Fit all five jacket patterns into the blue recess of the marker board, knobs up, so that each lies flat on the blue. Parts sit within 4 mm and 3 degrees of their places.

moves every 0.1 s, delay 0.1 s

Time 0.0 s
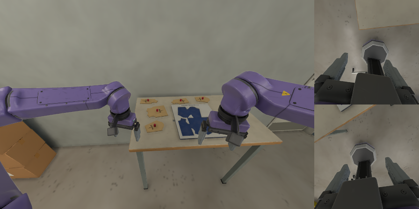C537 R552589307500600500597500478094e610534247 L466604326500600500597500478094e394540285 E513537

hold
B502500497
B509500489
B518500477
R502501502 B528499464
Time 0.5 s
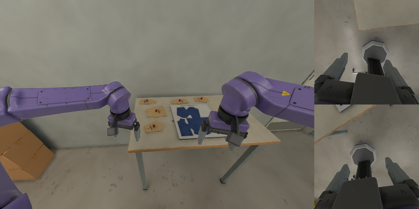C537 R552589307500600500597500478094e611534248 L466604327500600500597500478094e394540286 E513537

L503502504 B536498453
L503501503 B544498444
B551497437
B557496430
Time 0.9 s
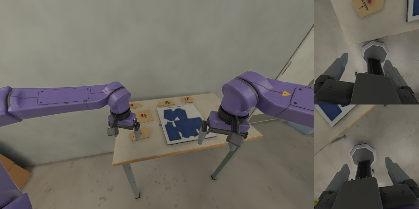C537 R552589307500600500597500478094e609534246 L466604326500600500597500478094e392540280 E513537

L501500501 B561496423
R502501501 B564495420
L502500501 B566495417
B566495416
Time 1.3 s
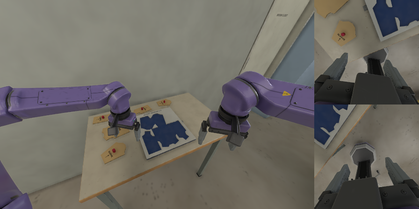C537 R552589307500600500597500477094e611534246 L466604326500600500597500478094e394540285 E513537

R502500499 B565495419
B563495420
B560495425
B554496433
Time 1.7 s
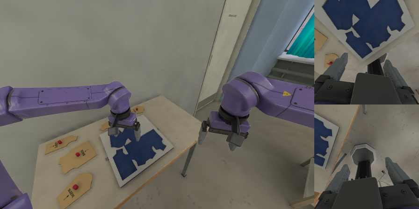C537 R552589307500600500597500478094e611534246 L466604326500600500597500478094e394540285 E513537

B548497441
B541497450
B533498459
R499499498 B524498470
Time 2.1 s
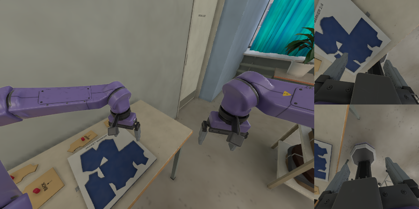C537 R552589307500600500597500478094e609534246 L466604326499600500597500478094e392540281 E513537

B515499483
L498499497
R497499498 L497499497 B502499503
B502499512
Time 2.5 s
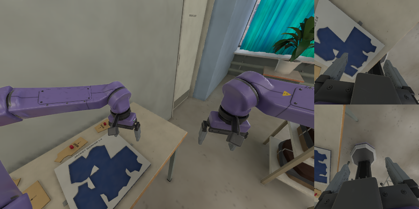C537 R552589307500600500597500478094e610534246 L466604326499600500597500478094e394540285 E513537

B505499522
B507499532
R500501503 B509499542
L499501501 B510500552
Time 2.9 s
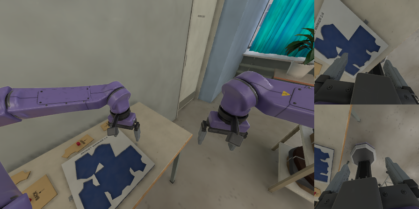C537 R552589307500600500597500478094e610534245 L466604326499600500597501478094e394540286 E513537

R498499500 L498500499 B512500561
B513500568
B514500574
B515500581
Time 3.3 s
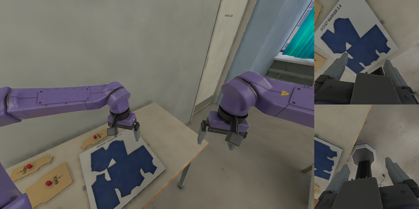C537 R552589307500600500597500478094e610534247 L466604326500600500597500478094e393540285 E513537

L499500500 B517501586
R499500500 B518501590
B518501593
B518501593
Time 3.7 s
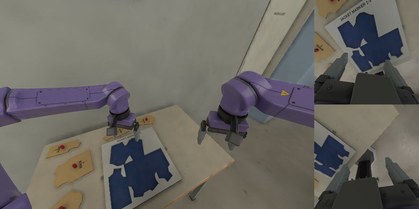C537 R552589307500600500597500478094e610534247 L465604326500600500597500478094e393540284 E513537

B518501594
B518501592
B517501590
B517501586
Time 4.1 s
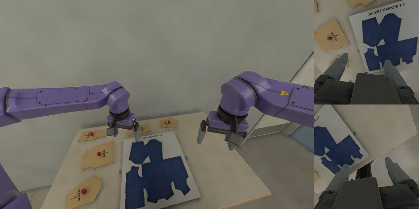C537 R552589307500600500597500478094e610534247 L465604326500600500597500478094e393540284 E513537

B516501582
B515501576
B514501569
B512501560
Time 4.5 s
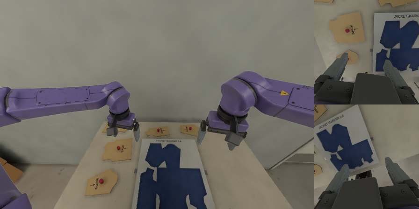C537 R552589307500600500597500478094e610533247 L466604326500600500597500478094e393540284 E513537

B510500552
R501500499 L501500500 B508500543
B507500533
B505500522
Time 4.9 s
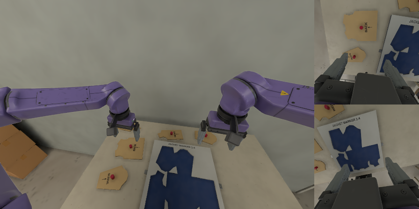C537 R552589307500600500597500478094e610534247 L466604326500600500597500478094e393540285 E513537

L502499500 B503500512
R502500499
hold
hold
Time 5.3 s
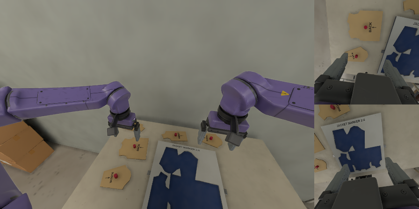C537 R552589307500600500597500478094e610534247 L466604326500600500597500478094e394540285 E513537

hold
hold
hold
hold
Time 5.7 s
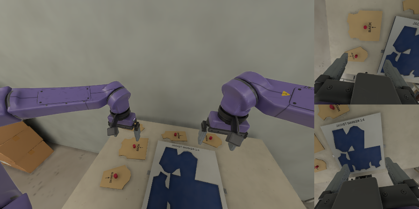C537 R552589307500600500597500478094e610534247 L466604326500600500597500478094e394540285 E513537

hold
E498502
E482519
E455548
E426577
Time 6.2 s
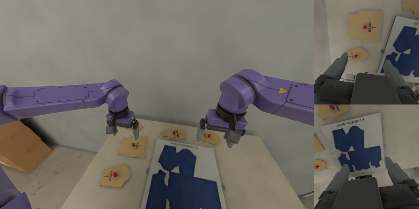C539 R550588309500600500598500480094e610533250 L463603325500600500598500481094e392539282 E511539

E412592
E420583
E447556
hold
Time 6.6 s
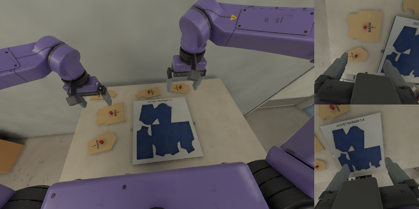C558 R521582324500600500599500513094e597526288 L434597312500600500599500513094e380533248 E492558

hold
hold
hold
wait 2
L495505507500497500460
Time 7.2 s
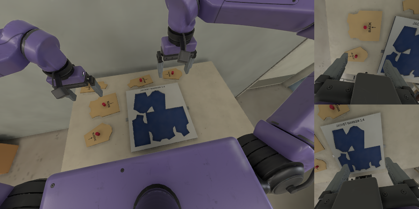C562 R516581326500600500598500519094e593525295 L429595309500600500598500519094e380531242 E489562

L489511515500494500460
L481519527500490500469
L475526536500486500500
L470531543500483500500
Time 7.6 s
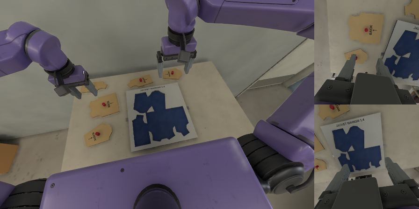C562 R516581326500600500598500519094e593525295 L426598313500600500597500524049e380532244 E489562

L467534547500481500500
L466535549501481500500
L465535549501481500500
L465535549501481500500
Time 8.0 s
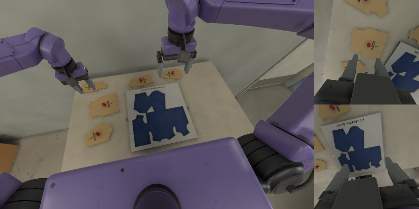C562 R516581326500600500598500519094e593525295 L415610329500600499589500545045e382537256 E489562

L465535550501480500500
L465536550501480501500
L466536549501480501500
L468536546501482500500
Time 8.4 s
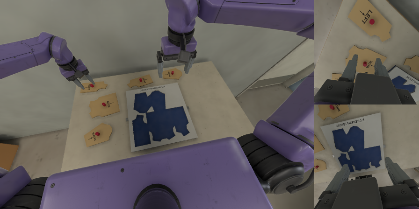C562 R516581326500600500598500519094e593525295 L404621345500600499578501563045e386544269 E489562

L471536541501484500500
L478534532501488500500
L484531523501491500500
L491521514
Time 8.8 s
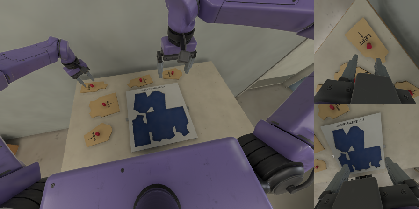C562 R516581326500600500598500519094e593525295 L395633358500600499566501575045e391553279 E489562

hold
hold
hold
hold
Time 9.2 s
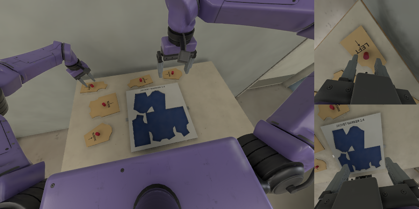C562 R516581326500600500598500519094e593525295 L393637360500600500563500577045e392556280 E489562

L500500500
L499506500
L499515500500499501500
L499522499
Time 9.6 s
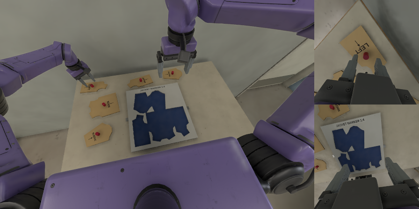C562 R516581326500600500598500519094e593525295 L393638360500600500563500578045e392556281 E489562

L500524500
L500518500
L500511500
hold
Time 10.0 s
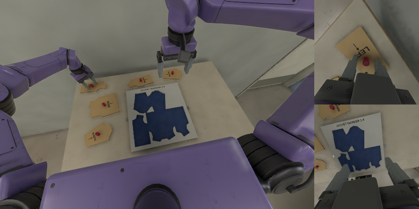C562 R516581326500600500598500519094e593525295 L393644360500600500563501578045e393559282 E489562

hold
hold
hold
R500500500500500500460 L500500500500500500460
R500500500500500500460 L500500500500500500460
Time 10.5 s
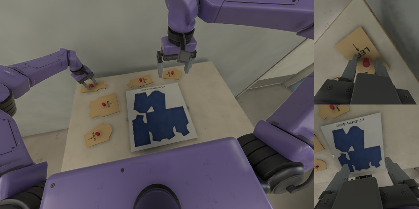C562 R516581326500600500598500519094e593525295 L393645360499600500563500578045e393560282 E489562

R500500500500500500463 L500500500500500500463
hold
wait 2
R497504503500503500500 L500493500
R491510509499509500500 L500482500
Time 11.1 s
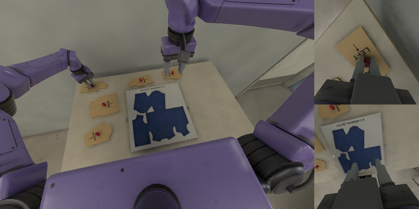C562 R516581327500600500598500519045e593525295 L393645360500600500563500578016e393560282 E489562

R483520518498518500500 L504472496500498500500
R474531527497527500500 L512467490500494500500
R466540535497535500500 L524470479500487500500
R461545540497540501500 L535476469500480500500
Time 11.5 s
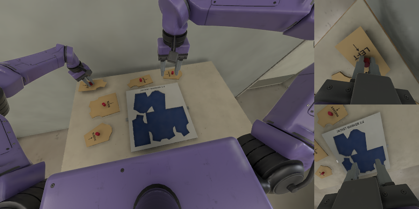C562 R511586331500600498600500503045e588526299 L394638359499600500561500579016e391556280 E489562

R459548542497543501500 L545485460500475499500e488472475
R459549543497544502500 L552492455500472499500
R458550543498544502500 L556497451499470499500
R458550544498544503500 L557499450499468499500
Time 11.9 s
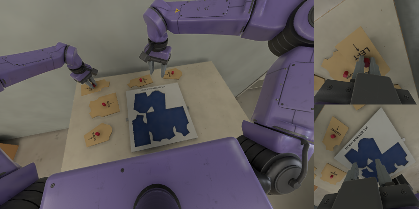C562 R497602346498600493588499453045e570535312 L409632347499600501536499593016e387545270 E489562

R457550544498544503500 L557500450499468499500
R457550544499544504500 L557500450499468499500
R459549542499542504500 L557500450499468499500
R463549539500539504500 L557500450499468499500
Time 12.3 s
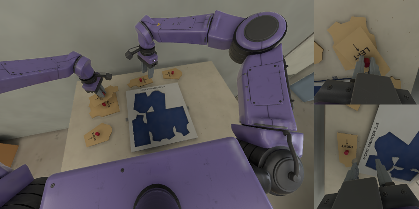C562 R484618360492599493556499417045e554548319 L427632331500600501502499600016e386540266 E489562

R469546533500533503500 L557500450499468500500
R476541525501525502500 L557500450500469500500
R484531517501517502500 L557500450500469500500
R492518509 L558500451500469499500
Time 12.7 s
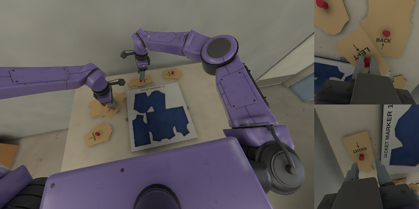C562 R474631369488599495527499404045e545558320 L443632317499600500471500596016e388537267 E489562

L559500452499468499500
L560500453499468499500
L557502455499469499500
L551506457500472499500
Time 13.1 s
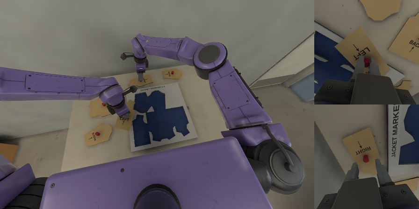C562 R472636372486599497519500402045e542561320 L464632300499600500437499577016e398534274 E489562

L541513462499477499500
L530523469499482499500
L519525478499488499500
hold
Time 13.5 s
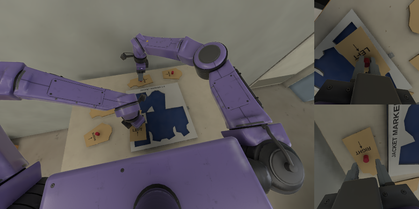C562 R472636372486599498519500402045e542561320 L476635289499600500420500560016e405535280 E489562

L504509495
R500500500
hold
hold
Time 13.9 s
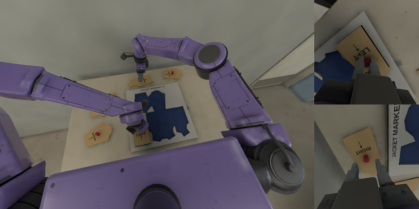C562 R472636372486599498519500402045e542561320 L478640286500600500417500556016e409537283 E489562

R500511500 L500503500
R499521501 L500506500
R499526500 L499509500
R499523501 L500510500
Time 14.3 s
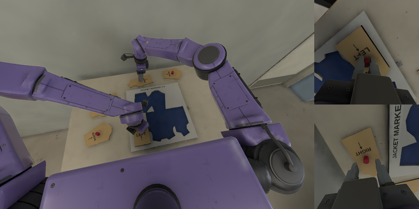C562 R472639372486599497519500402045e542563320 L478640286500600500417500556016e409538284 E489562

R500515500
L500504500
hold
hold
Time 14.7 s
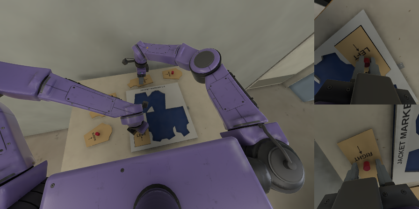C562 R472645372486599497519500402045e541567320 L478643286500600500417500556016e410539285 E489562

hold
R500500501500500500460 L500501499500500500530
R500500500500500500460
R500500500500500500463
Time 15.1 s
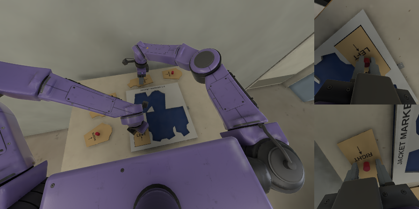C562 R472645372486599498519500402037e541567320 L478643286500600500417500556016e410539285 E489562

L500500500
R500498500 L500498500
R500488500 L500488500e498491494
R501476499500499500500 L499477501
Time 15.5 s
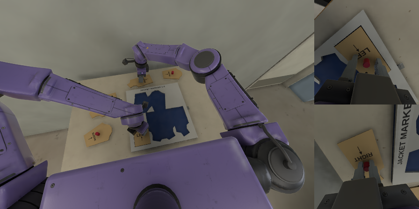C562 R472645372486599497519500402015e541567320 L478643286500600500417500556046e410539285 E489562

R506468493500496500500 L492472506499500501500
R512466485500492500500 L483473511498501501500
R521472475500486500500e533467501 L468478518496502503500
R528480467499481500500 L455484522495502504500
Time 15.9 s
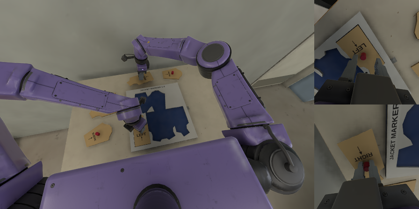C562 R475634368486599497526501403015e547558321 L473634289499600498418500557046e404534279 E489562

R534490460499477499500 L444490520494502505500
R538495456499475499500 L436495513493502505500
R539498454499474499500 L432498504493503505500
R540499453499474500500 L431499495493503506500
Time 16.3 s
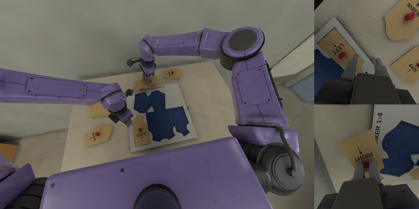C562 R485631357488599494547501412015e558551320 L457631294495600492419500558046e395534271 E489562

R540500452499474500500 L432499485493503506500
R540500452499474500500 L435499477493503506500
R540500453499473499500 L442502472494503506500e477499457
R540500453499473499500 L450506471494503506500
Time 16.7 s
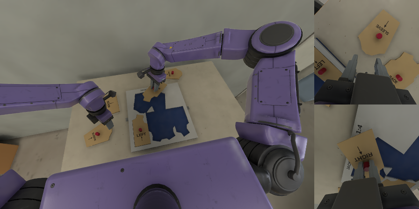C562 R499631340490599490573501431015e577546316 L433631289489598484421501561046e382535253 E489562

R540501453499473499500 L462512474
R540501453499473500500 L473514480496502504500
R541501454500473500500 L484511488
R540500454500474500500 L492506494
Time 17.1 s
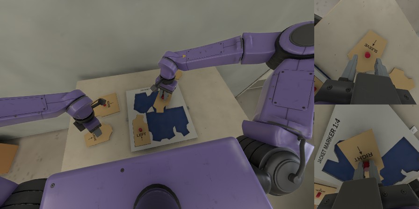C562 R512631326493599488590501456015e590544311 L423635282485597480422501563046e379536247 E489562

R541500454500474499500
R540501454499474499500
R537504457499475499500
R533508462499478499500
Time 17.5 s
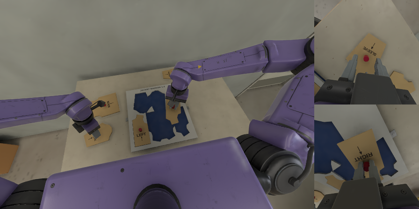C562 R523632313497599487598501480015e599543305 L422636281484597480422500563046e378536247 E489562

R525518470499483499500
R518525478499488499500
R510523486500493500500
R505514493500496500500
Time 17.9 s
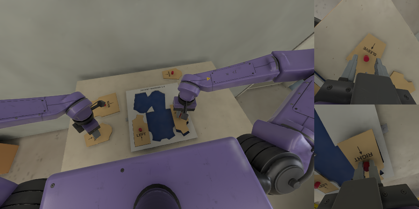C562 R531637303500599486600500498015e605545300 L422636281483597480422500563046e378536247 E489562

hold
hold
hold
hold
R500503500 L500511500
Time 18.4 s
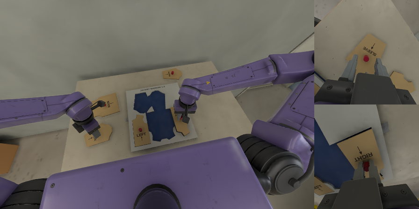C562 R532640302500599486600500501015e606547301 L422636281483597480422500563046e378536247 E489562

R500506500 L500521500
R500509500 L500526500
R500510501 L500523500
L500515500
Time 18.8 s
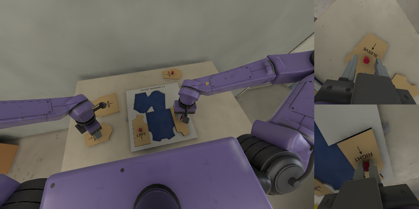C562 R532641302500599486600500501015e605547301 L422641281483596479422500563046e379537250 E489562

R500504500
hold
hold
hold
